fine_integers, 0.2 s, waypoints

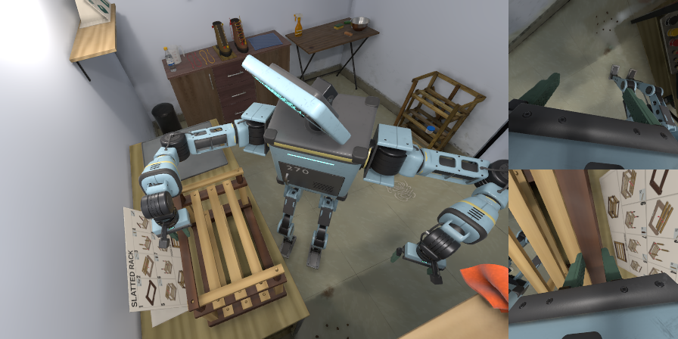R 514 -350 322, 0 0 -100, 67 -75 0, 29. L 261 435 135, 0 0 -100, 0 -100 0, 110. Base. Camera 707 85 1084, -56 -31 -77, -38 92 -9
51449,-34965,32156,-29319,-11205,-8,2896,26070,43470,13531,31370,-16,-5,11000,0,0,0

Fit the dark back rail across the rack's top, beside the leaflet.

51451,-34964,31456,-29333,-11190,14,0,26077,43471,13545,31369,-15,0,11000,-10,-8,-2
